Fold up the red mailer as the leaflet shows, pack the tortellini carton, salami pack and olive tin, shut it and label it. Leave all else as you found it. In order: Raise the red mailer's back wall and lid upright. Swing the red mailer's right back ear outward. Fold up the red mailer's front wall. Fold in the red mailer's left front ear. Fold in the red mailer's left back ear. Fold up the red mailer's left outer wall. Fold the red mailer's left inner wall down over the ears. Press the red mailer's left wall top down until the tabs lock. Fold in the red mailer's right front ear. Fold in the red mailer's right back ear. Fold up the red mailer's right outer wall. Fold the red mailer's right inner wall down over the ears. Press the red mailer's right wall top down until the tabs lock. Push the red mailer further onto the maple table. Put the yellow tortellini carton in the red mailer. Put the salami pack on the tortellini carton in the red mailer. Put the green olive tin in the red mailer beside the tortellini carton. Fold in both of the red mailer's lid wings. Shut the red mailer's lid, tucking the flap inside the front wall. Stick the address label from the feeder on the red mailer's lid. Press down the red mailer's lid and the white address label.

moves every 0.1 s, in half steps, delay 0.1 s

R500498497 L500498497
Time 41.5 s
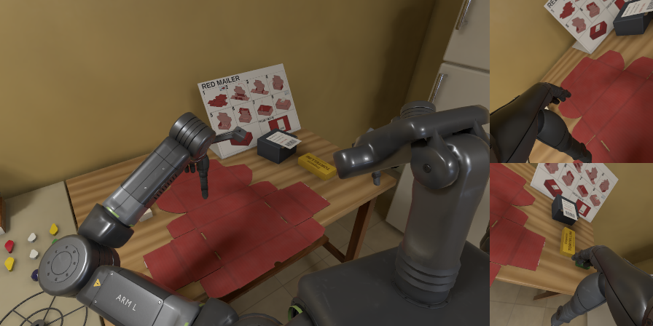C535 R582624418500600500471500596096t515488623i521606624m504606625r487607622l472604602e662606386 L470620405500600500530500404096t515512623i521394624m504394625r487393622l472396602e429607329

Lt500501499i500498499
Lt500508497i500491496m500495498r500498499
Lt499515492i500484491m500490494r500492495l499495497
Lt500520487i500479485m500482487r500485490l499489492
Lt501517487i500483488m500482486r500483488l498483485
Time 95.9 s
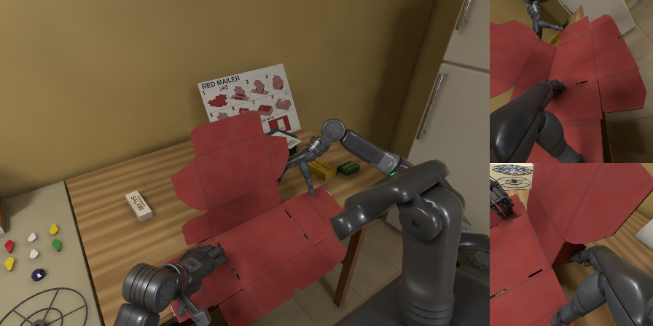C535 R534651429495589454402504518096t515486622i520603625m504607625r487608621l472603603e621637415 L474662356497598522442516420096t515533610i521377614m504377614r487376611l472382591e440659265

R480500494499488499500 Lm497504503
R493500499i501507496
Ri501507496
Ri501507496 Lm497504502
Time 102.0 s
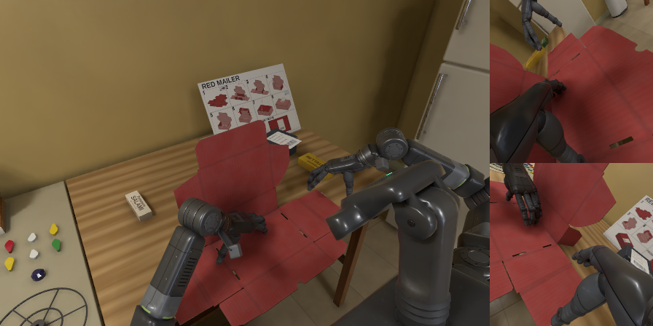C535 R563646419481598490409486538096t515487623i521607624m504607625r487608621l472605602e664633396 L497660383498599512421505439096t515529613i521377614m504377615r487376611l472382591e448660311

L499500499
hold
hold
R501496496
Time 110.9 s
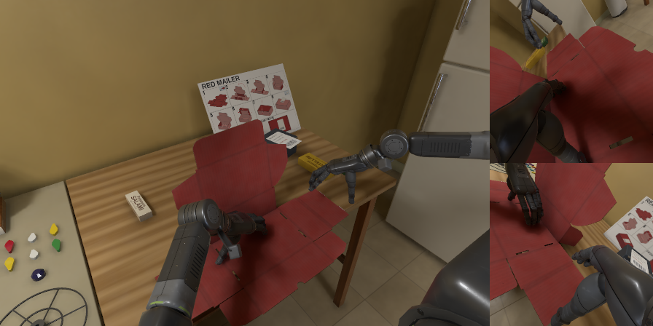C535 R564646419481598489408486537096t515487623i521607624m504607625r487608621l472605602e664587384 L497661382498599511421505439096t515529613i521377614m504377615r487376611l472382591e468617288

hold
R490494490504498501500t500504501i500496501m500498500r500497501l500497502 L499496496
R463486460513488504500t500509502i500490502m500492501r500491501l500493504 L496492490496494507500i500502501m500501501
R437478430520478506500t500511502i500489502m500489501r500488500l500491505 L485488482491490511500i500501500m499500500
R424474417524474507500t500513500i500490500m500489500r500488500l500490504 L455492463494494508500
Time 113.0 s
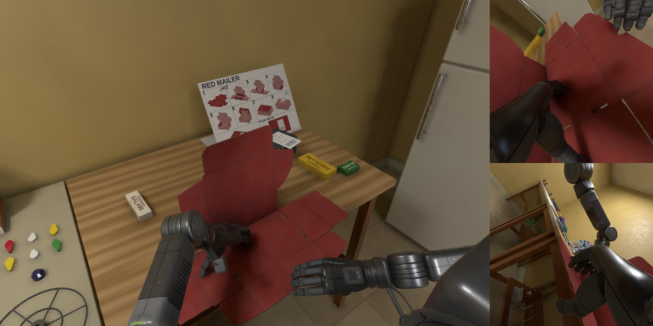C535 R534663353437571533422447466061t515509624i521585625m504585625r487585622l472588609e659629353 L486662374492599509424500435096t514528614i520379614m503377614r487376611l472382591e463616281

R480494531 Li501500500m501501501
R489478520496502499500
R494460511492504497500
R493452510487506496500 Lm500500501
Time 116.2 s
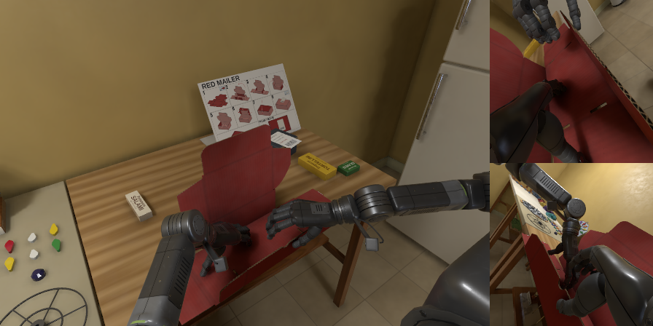C535 R524641371448585508414448499061t515509624i521585625m504585625r487585622l472588609e647612380 L486662375492599509424500435096t515525615i520379614m502377614r487376611l472382591e463615281

R517492503492524483500 Lt500497501i501502501
R514488509490528482500e487508499 Lt500498501m502502501
R515488510490528482500e480506503 Lt500499500i501501500
R514488511490530482500e476508504 Lt501500500m502501501
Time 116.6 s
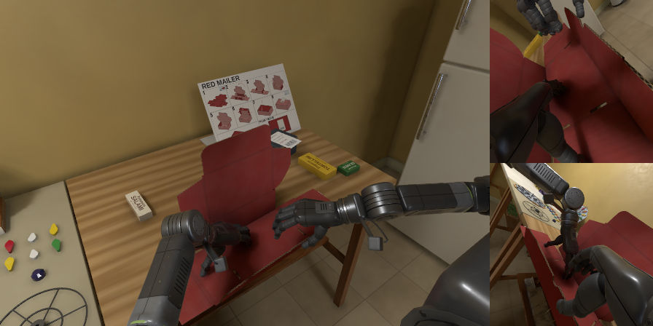C535 R528640372461592511410460517061t515509624i521585625m504585625r487585622l472588609e645614379 L486662375492599509424500435096t515526614i520379614m502377614r487376611l472382591e464615281

R515490510489530480500 Li501500500
R514488511490528482500 Lt500501500
R514490511492528480500
R514490511492530480500
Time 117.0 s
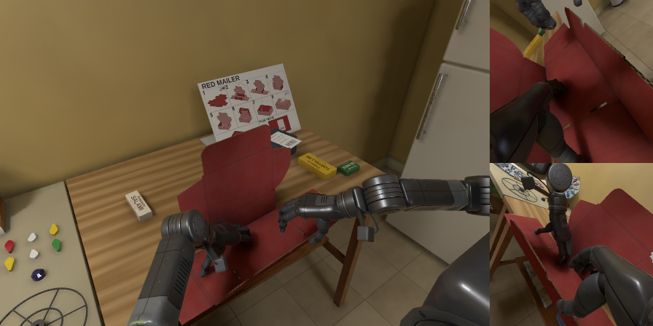C535 R532638375476597510412474539061t515509624i521585625m504585625r487585622l472588609e638616380 L486662375492599509424500435096t515527614i521379613m503377614r487376611l472382591e463616281

R513490510492526483500 Lt500501499
R507494504494516489500
hold
R500500500 Lt501500500
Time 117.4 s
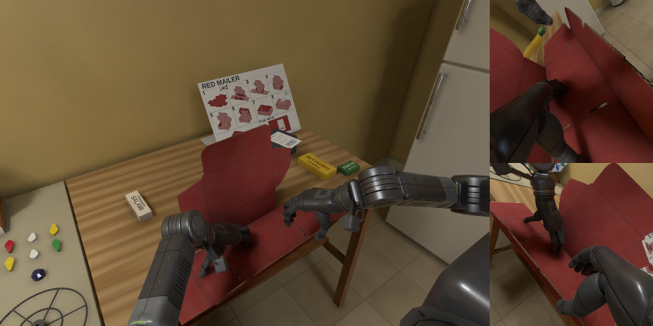C535 R535637376488599508417486554061t515509624i521585625m504585625r487585622l472588609e633617381 L486662375493599509424500435096t514528614i521379614m503377614r487376611l472382591e464616281

hold
Lt501499501
Lt501500500
R500500503
R499502504
Lt500501500
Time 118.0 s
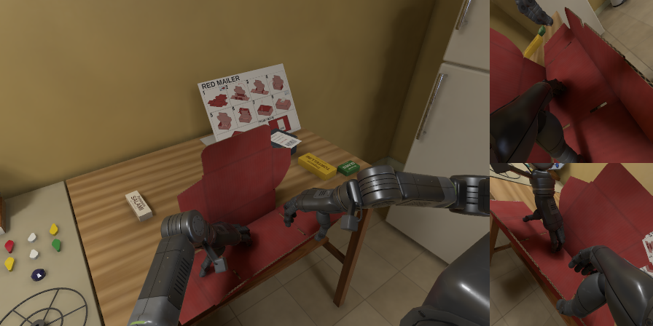C535 R535637376488599508417486554061t515509624i521585625m504585625r487585622l472588609e633616381 L486662375492599509424500435096t515528614i521379614m503377614r487376611l472382591e463616281

hold
hold
R499502504492502489500t500496500i500504500m500504500r500504500l500503500
R497504511482504476500t500490500i500510500m500510500r500510500l501506498 Lt501499500
R496504516478506469500t500485500i500512500m500515500r500513500l501510496
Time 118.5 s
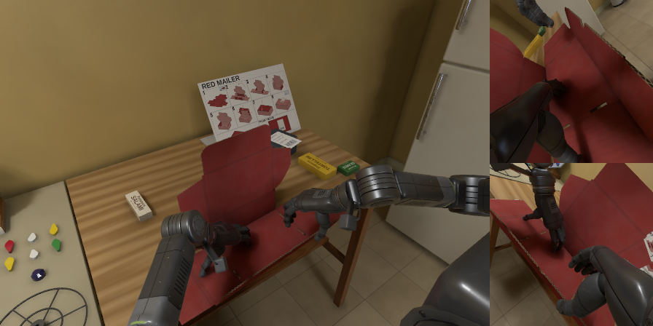C535 R535638377491599506417490555063t515508624i521586625m504585625r487586622l472588609e632616382 L486662375492599509424500435096t514528614i521379614m502377614r487376611l472382591e463616281

R494506514478508469500t501483499i500513500m500517500r500513500l500512495
R496508513479508470500t501487498i500511499m500513499r500510499l499511495
R497510514479506470500i500508498r500509499l499508496
R497520514482506473500
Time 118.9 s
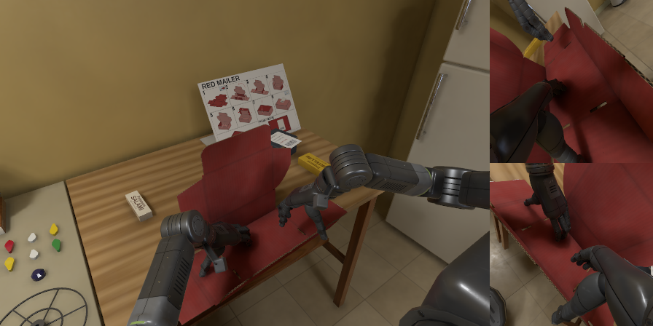C535 R535640379516598487421521558096t515488623i521604625m504606625r487603621l472603603e618612385 L486662375492599509424500435096t515527614i521378613m503376614r487376611l472382591e463616281

R497532511485504479500 Lt500501499
R499546507
R499552507500502497500
R493544513500502497500
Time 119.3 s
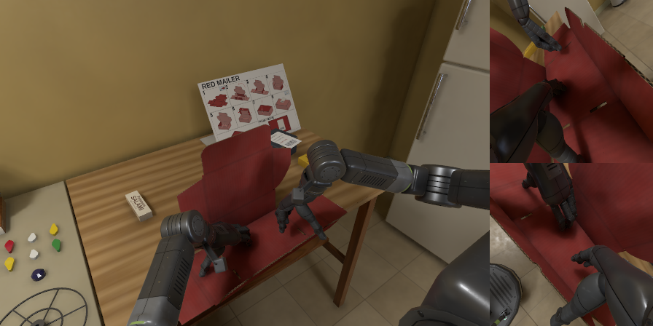C535 R534647381528593477426536557096t516486623i521603625m504607625r487608621l472606601e615614384 L486662375493599509424500435096t514528614i521378613m503377614r487376611l472382591e463616280

R484528518494500494500
R480512525493500490500 Lt501500500
R479504527492500489500
R486514517494500491500
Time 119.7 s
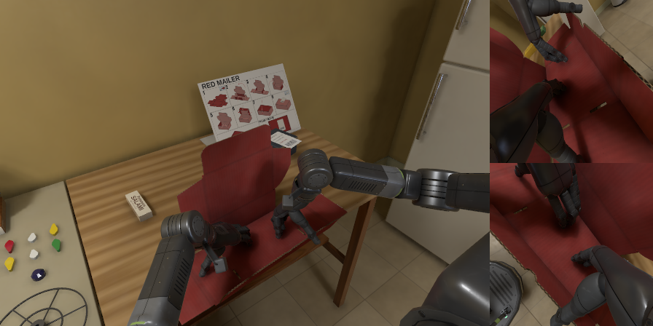C535 R531653385533591474429542556096t516484622i521603625m504607625r487608621l472606601e609613384 L486662375493599509424500435096t514528614i521378613m503377614r487376611l472382591e464616280

R494528506t499503501 L501510496t501500500
R503528500t500506502 L501486496
Rt500511504m500506501 L503462497
Rt500513505i500505498m500507501 L500462503
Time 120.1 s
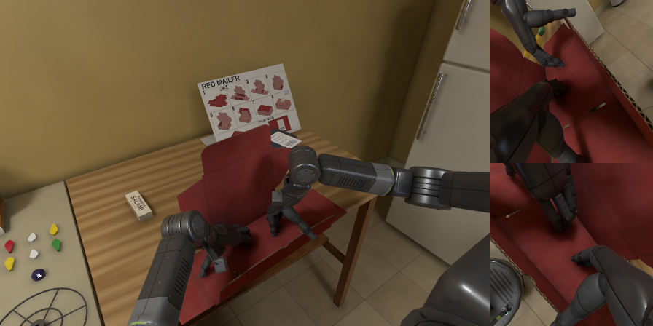C535 R529654387534590473430544556096t515479619i521603625m504602624r487608621l472606601e607613384 L486660374492599508424499435096t514528614i521379614m504377615r487376611l472382591e463614281

Rt500514505m500508501 L500484503t501501500i500499500
Rt501516505m500509500
Rt501518506i500504499m500511500 L500498503m500499500
Rt501519506m501512500
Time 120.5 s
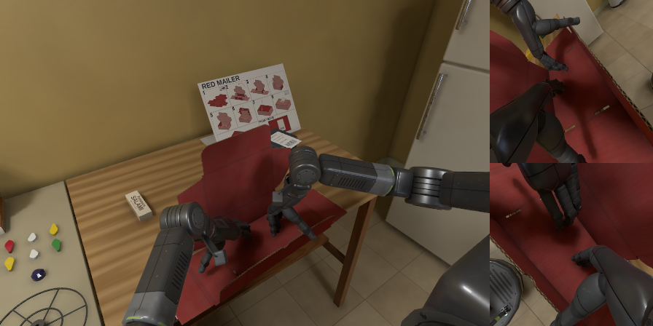C535 R529653387534590473430544556096t515481620i521604625m504603625r487608621l472606601e607613384 L486657374492599507424498435096t515529614i521378614m504378615r487376611l472382591e462614281

Rt501518505m501512499
Rm501513499 L500500506
Rt501519505m501513498 L499502510
Rm500514498
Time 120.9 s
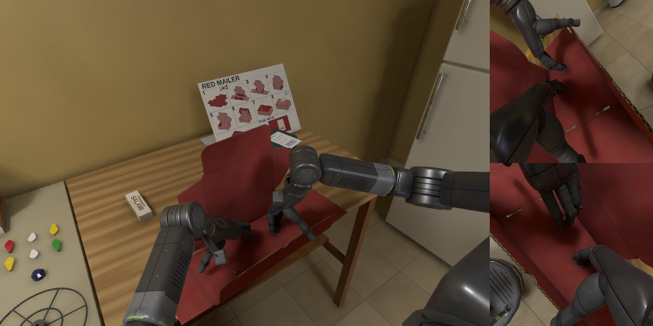C535 R530653387534590473430544556096t515484621i521607624m504604625r487608621l472606601e607613384 L487657374492599508424499436096t515529614i521378614m504377615r487376611l472382591e462613282

Rt501518505
Rm500515497
Rt502519505m500516497
Rt502514504i500498501m500509499r500499501l500498501
R503528500t501513504i500496501m500501500r500494501l500495503
R500528503t501511503m500498500r500493501l500495503
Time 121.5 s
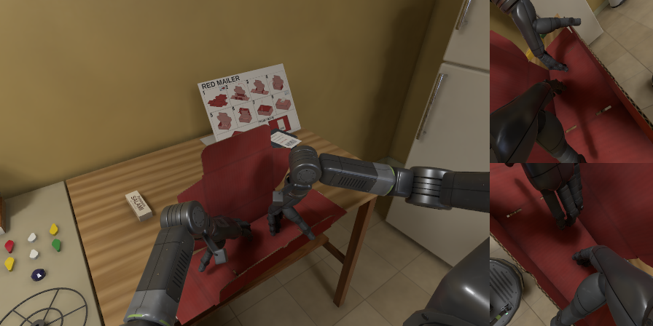C535 R529653387535590473430544556096t515483621i521605624m504604625r487606622l472604603e607613384 L486657374492599508424499436096t515529614i521378614m504377615r487376611l472382591e462613282

R501528501t501511504
hold
R506526497t501513504i500501500
hold
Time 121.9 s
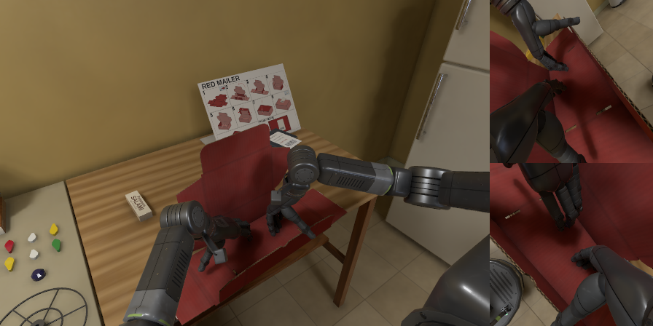C535 R529653387534590473430544556096t514478619i521602625m504600625r487601622l472600605e607612384 L486657375492599507424498436096t515529614i521378614m504377615r487376611l472382591e462613282

hold
R504528499
R501530501
hold
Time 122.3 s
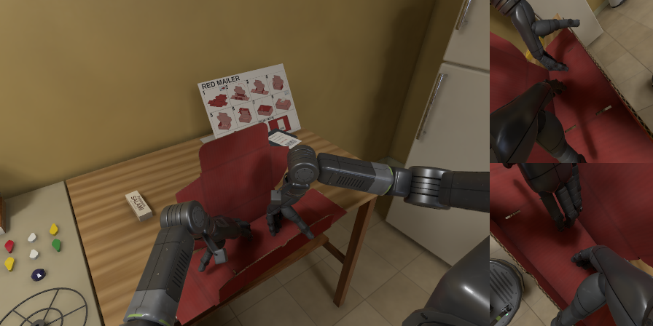C535 R528654388534590473430544556096t514486622i521600626m504599625r487601622l472600605e606612384 L486657375492599508424498436096t515529614i521378614m504377615r487376611l472382591e462613282

Rt501511503i500501500m500501500r500497500l500498501
Rt501513503i500498500m500496500r500492500l501494503
Rt500513503i501497500
Rt500511502
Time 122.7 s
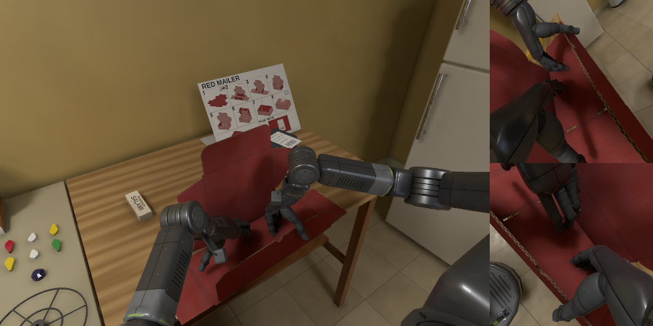C535 R527654388532591474429541556082t515498625i520595627m504596625r487594622l473595607e607613384 L486657375492599507424498436096t515529614i521378614m504377615r487376611l472382591e462614282

Rt500508501i500498500m500498500
Rt500502500r500499500l500499500
Rt500499500i500501500r500498500
Rt500497500l500499500
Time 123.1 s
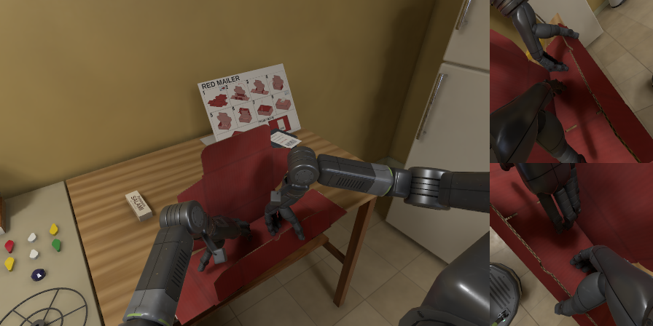C535 R527654388532591474429541557076t515503626i520594626m504594625r487593622l473593608e607613384 L486657375492599507424499436096t515529614i521378614m504377615r487376611l472382591e462613282

R516520490t500496499i501503499m500502500r500502500l500501500
R523518486t501491498i501508498m500509500r500510500l499507497
Rt500487497i501511497m500513499r500515499l500510495
R516520490t500488497i501509498m500512499r500513498l500507496
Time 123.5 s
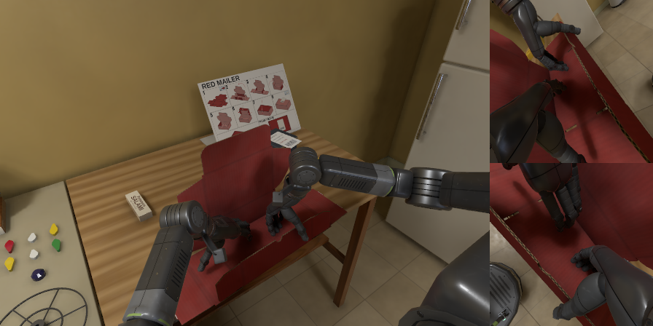C535 R529654387532591474429541557093t515492624i521601625m504599625r487601622l473597606e608613384 L486657375492599507424499436096t515529614i521378614m504377615r487376611l472382591e462613282

Rt500492497i501509498m500511499l500506497
Rt500495498i501508498m500512499
Ri501509497m500512499l499504498
Rm500513499r500501500l499504497
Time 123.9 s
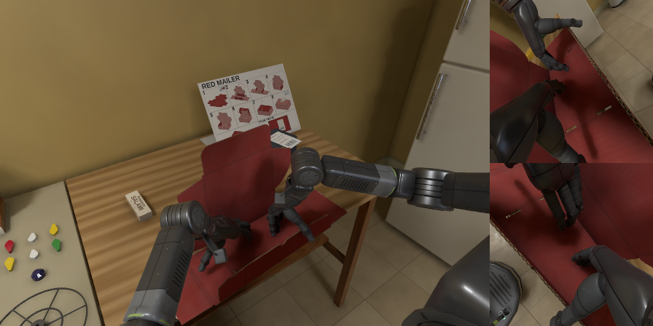C535 R529654387532591474429541557096t516483621i521605625m504602624r487608620l473603603e609613384 L486657375492599508424498436096t515529614i521378614m504377615r487376611l472382591e462613282

Rt499501500i501509496m500514498
Rm500515498
Rt501502501m500516498l499503498 L496498496499494499500t500495503i500506504m500506504r500507504l500505505
Rt500503501m500518498l499504498 L487496482500482494500t500489507i500511508m500512508r500512508l500510509
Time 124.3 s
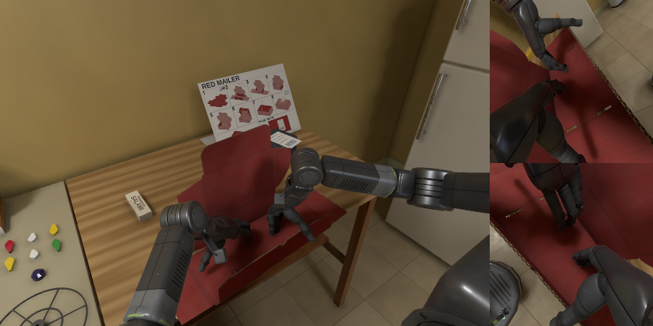C535 R529654387533591475429541557096t516483621i521609623m504602624r487609620l473603603e608613384 L486657374492599507425499434096t515528614i521379615m504378616r487378612l472383593e462613281

Rm500519497 L479494470501474493500t500488506i500513508m500513508r500513508l500512509
Rt500504501m500520497 L476494464503472492500t500492504i500513507m500513506r500512506l500510507
Rt500503501m500521497 L476492464503472492500i500514505m500513503r500513503l500509506
Ri500504497m499522497 L478492466501470490500t500497502i500512503m500512502r500511502l501508505
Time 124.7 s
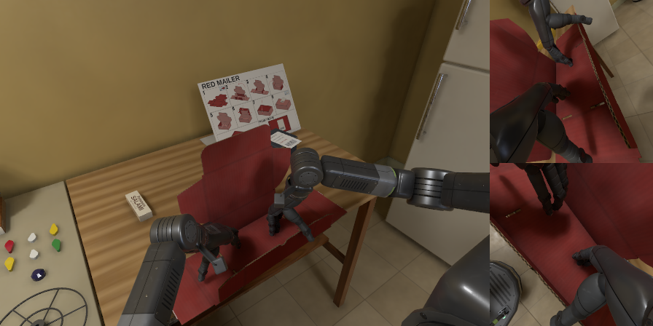C535 R529654387533591475429542557096t516486622i521609623m504603624r487609620l472607601e608613384 L482655367496600508439504421096t515516621i521395624m504395625r487395621l472397603e459614269

Rt499502501i500504497m499523496 L478494466501470490500t500495502i500508501m500510500r500510501l501507503
Ri500503497m499524496 L478494466500472492500t500490503i500509500m500512500r500512500l501506503
Ri500500499l500499500 L480494466501472493500t500489502i500511500m500512500r500511500l500508503
Ri500498501m500524495 L485496467501470493500t500491501i500512500m500512500r500511500l499511502
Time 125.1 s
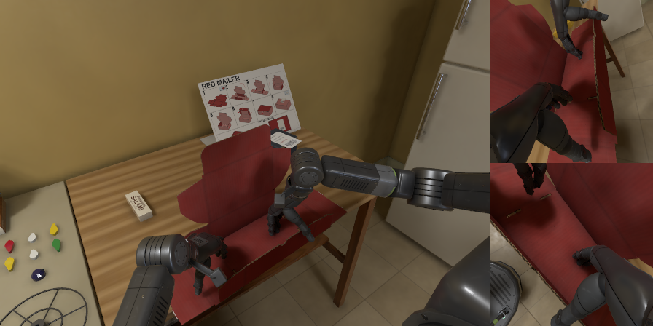C535 R529654387533591475429541557096t515486622i521610622m504604625r487609620l472606601e608613384 L477654359501600509459509409082t515507624i521409625m504410625r487410622l473407608e458613257

Rt500501500m500525494 L490500467500470494500t500489500i500512500m500512500r500512500l500510501
Ri500498501 L499502470499470496500t500487500i500511500m500510500r500511500l500510500
Rt501501500m500526493l500500501 L509504472497470497500t500487500i500505500m500505500r500505500l500504500
L516504473497470500500t500487500i500504500m500503500r500503500l500503500
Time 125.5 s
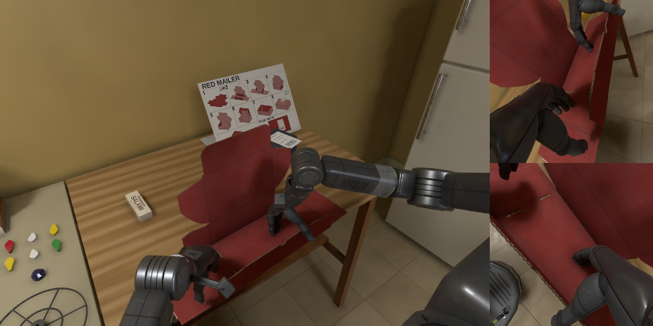C535 R529654387533591475429541557096t515487622i521607623m504604625r487609620l471606601e608613384 L477654351502600509481509402054t515492624i521423626m504423625r487422622l473420609e459612247

Rt501500500m500527493l501500500 L520504475496470501500t500497500i500503500r500502500
L520504475496470501500t501487499i500510499m500505499
Rm500528492l500501500 L521506485496470499500t500497500i500501500m500501500
L527508502496470499500t500492500i500502500m500502500
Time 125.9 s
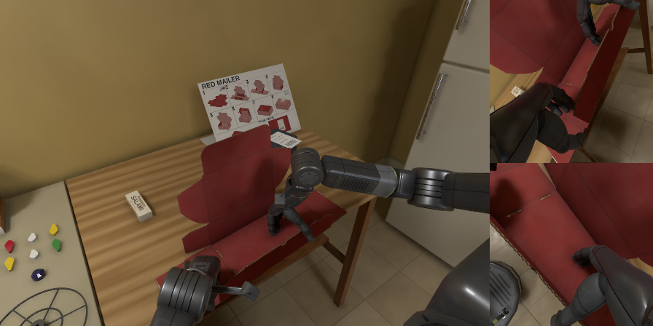C535 R530654386533591475429541557096t516487622i521608623m504604625r487609620l472606601e608613384 L481655345500600507503507400038t516481624i521429625m505426625r487424622l473421609e462615243

Rt500499500 L528508520497472500500t499501500i500495500m499498500
Rm500529491 L528506537497478500500i500497500
L522504537497484500500
L511502523
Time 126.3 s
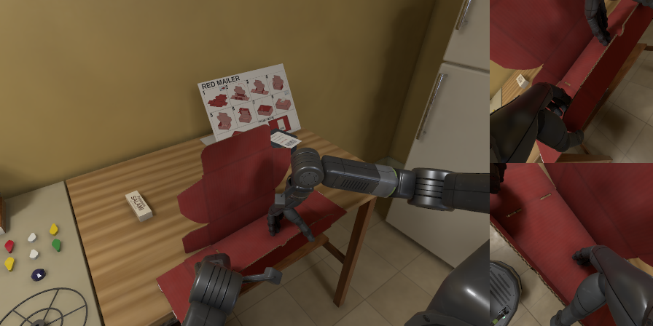C535 R530654386533591475429541557096t516485622i521608623m504604624r487609620l472605602e608613384 L487656350499600506520506402042t515481624i521425625m504424625r487424622l473421609e469624251

Rm500530491 L501502507
Rm499530490
Rt499502500
Rm500530490
